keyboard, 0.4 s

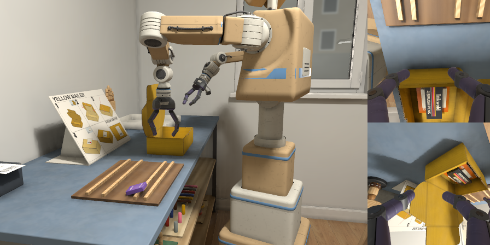R 22 172 1524, -56 74 -36, 55 0 -84, 44, tips 0 -30 146, 0 30 147. L -82 252 1150, -1 100 1, -98 -1 20, 61, tips 0 39 146, 0 -39 146. Base. Camera 362, 0 18 98, 100 1 0

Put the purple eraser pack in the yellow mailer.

R> s1 L> a20 f3 s90 k2 q10 l1
